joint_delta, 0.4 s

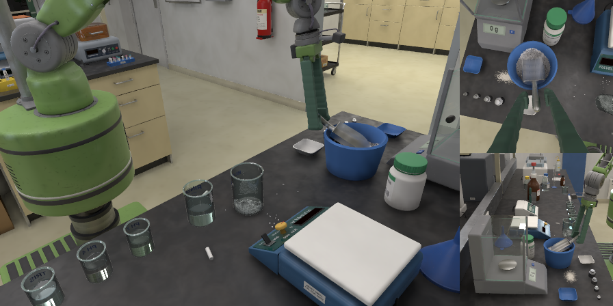R joints 40 50 75 -9 47 -142, 614 -494 143, 6 -19 -98, -95 -31 1, 46. Torso joints 114. Camera -141 -1017 547, 54 68 -49, 76 -65 -7

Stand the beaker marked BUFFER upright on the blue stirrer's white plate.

R499479499502521500500
